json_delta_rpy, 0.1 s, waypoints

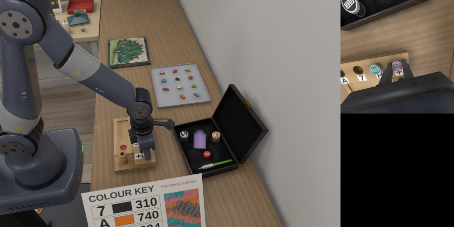R 408 -12 46, 0 0 -100, 10 -99 0, 27. Base. Camera 411 -554 758, 11 70 -70, 98 -17 -2

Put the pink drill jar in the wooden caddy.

{"arm": {"position": {"x": 0.4, "y": -0.2, "z": -0.3}, "rotation": {"roll": 0.4, "pitch": -0.1, "yaw": 0.0}, "grip": 0.32}, "base": {"forward": 0.4, "left": 0.3, "turn_left": 0.0}}
